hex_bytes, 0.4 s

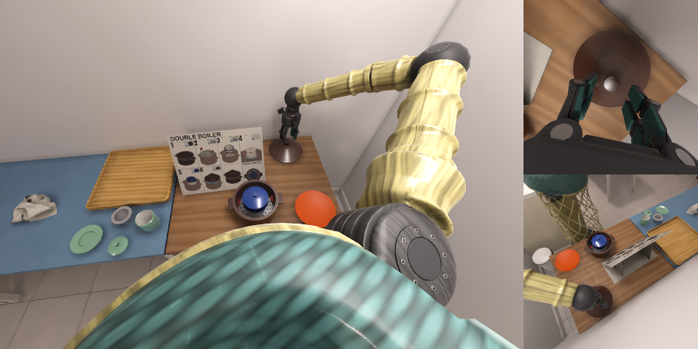R 144 727 779, 0 100 -1, 90 0 44, 54. Head -35 54. Camera 850, 0 81 58, 100 0 0

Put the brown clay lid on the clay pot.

8378139A2800800801844800800
